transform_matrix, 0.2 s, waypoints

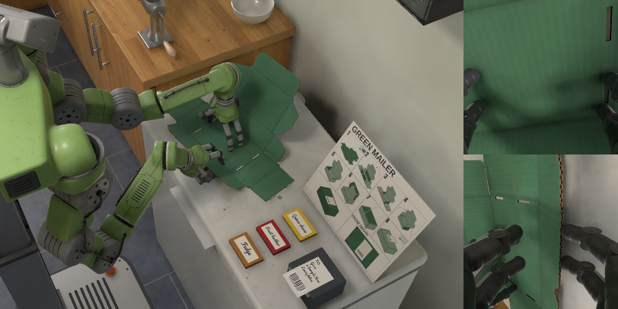R 496 -41 52, 66 14 -74, -72 -17 -68, 37, tips 19 -25 147, 18 28 147, -18 28 147, -18 -25 147. L 604 87 16, 1 0 -100, -2 100 0, 120, tips 18 68 147, 18 -68 146, -18 -67 146, -18 68 146. Base. Camera -55 -1093 1623, 31 53 -79, 88 -48 2
right matrix: 0.220 -0.719 0.659 0.496 -0.975 -0.166 0.145 -0.041 0.005 -0.675 -0.738 0.052; gripper: 0.037; thumb: 0.019 -0.025 0.147; index: 0.018 0.028 0.147; middle: -0.018 0.028 0.147; ring: -0.018 -0.025 0.147
left matrix: -1.000 -0.023 0.014 0.604 -0.023 1.000 0.000 0.087 -0.014 0.000 -1.000 0.016; gripper: 0.120; thumb: 0.018 0.068 0.147; index: 0.018 -0.068 0.146; middle: -0.018 -0.067 0.146; ring: -0.018 0.068 0.146
base: 0.000 0.000 0.000

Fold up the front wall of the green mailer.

right matrix: 0.218 -0.717 0.663 0.512 -0.976 -0.163 0.145 -0.038 0.005 -0.678 -0.735 0.062; gripper: 0.022; thumb: 0.019 -0.024 0.147; index: 0.018 0.023 0.146; middle: -0.018 0.023 0.147
left matrix: -1.000 0.004 0.002 0.596 0.004 0.999 0.043 0.089 -0.002 0.043 -0.999 -0.012; gripper: 0.105; thumb: 0.017 0.059 0.149; index: 0.018 -0.046 0.151; middle: -0.018 -0.066 0.147; ring: -0.018 0.067 0.147
